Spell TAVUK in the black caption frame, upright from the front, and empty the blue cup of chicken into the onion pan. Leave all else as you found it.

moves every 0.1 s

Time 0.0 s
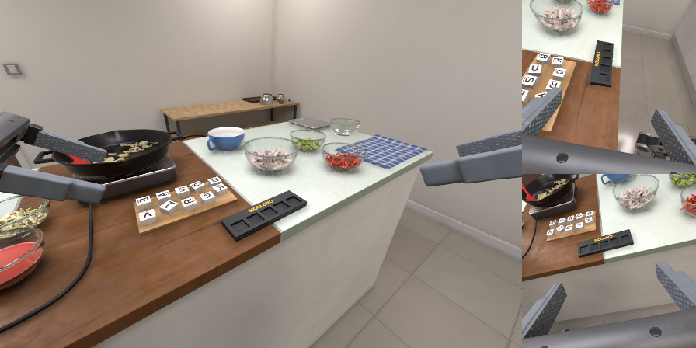C528 R548523303449557564580504560110e621549263 L444531310569556545554502416110e378554247 E486528

hold
R500498500 L500498500
R500492500e500492500 L500492500e500492500
R500484500e500484500 L500484500e500484500
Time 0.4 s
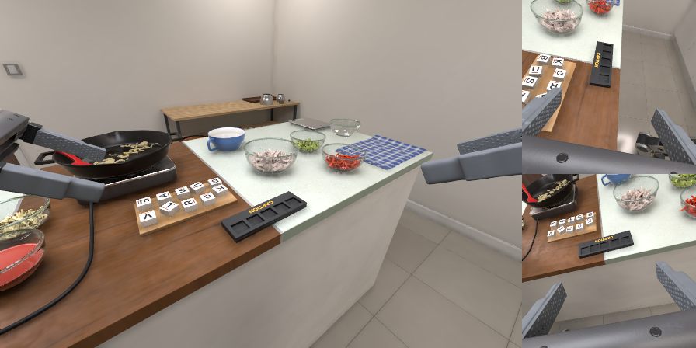C528 R548523303449557564580504560110e621549263 L444530310569556545554501416110e378554247 E486528

R500477500e500477500 L500477500e500478501
R500473500e501473500 L500473500e501475503
R500474500e501474500 L500474500e500475502
R500478500e500478500 L500478500e500478500
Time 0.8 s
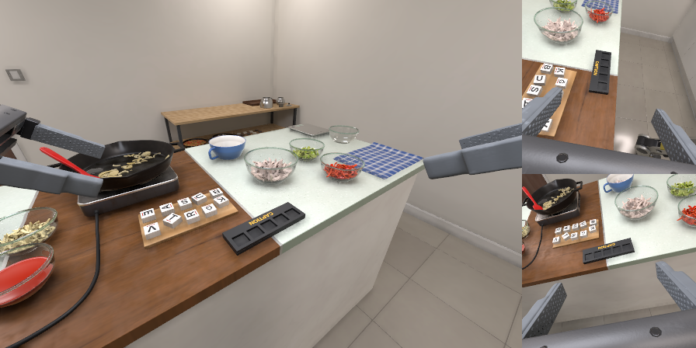C528 R548521303449557564580504560110e621548263 L444529311569556545554502416110e378553248 E486528

R500480500e500480500 L500480500e500479499
R500480500e500480500 L500479500e500479499
R500480500e500480500 L500480500e500480500
R500480500e500480500 L500481500e500481500
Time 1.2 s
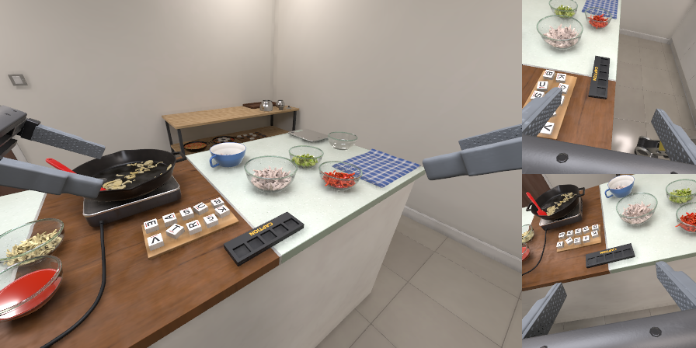C528 R548521303449557564580504560110e621548263 L444529311569556545554502416110e378553248 E486528

R500483500e499483500 L500483500e500482499
R500489500e499490500 L500488500e499486496
R500496500
L500500500
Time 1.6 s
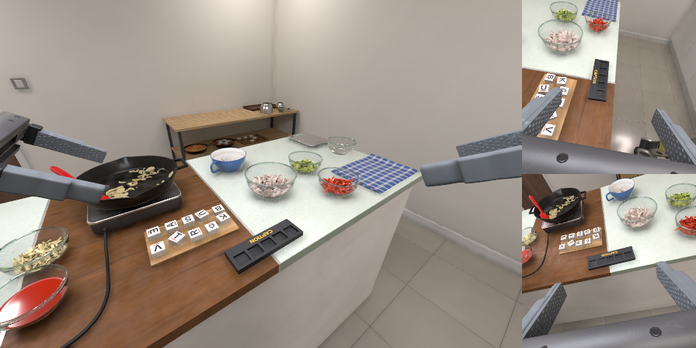C528 R548523303449557564580504560110e621549263 L444531311569556545554502416110e378553247 E486528

hold
hold
hold
E505503
